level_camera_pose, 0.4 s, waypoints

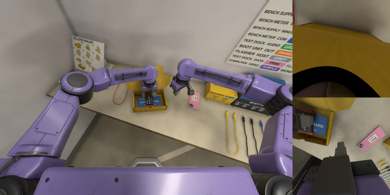R 181 554 407, -2 100 7, 85 -2 52, 0. L 19 620 433, 0 100 0, 100 0 9, 64. Base. Head 0 56. Camera 686, 0 83 56, 100 0 0
R545638352498600507585498552000 L505655358500600500600500509064 B500500500 E500500

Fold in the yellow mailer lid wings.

R532648352499598517599499511000 L503631357498600502599502488046
